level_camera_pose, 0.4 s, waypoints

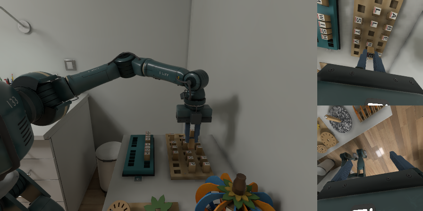R -208 142 -50, 0 100 0, -22 0 -97, 110. L 120 338 549, 1 100 -1, 100 -1 3, 19. Base. Camera 432, 0 36 93, 100 -1 0
R448536238500600500478500403110 L530585387501600499600499503019 B500500500

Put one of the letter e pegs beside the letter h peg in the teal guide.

L494587381500600499600500503010
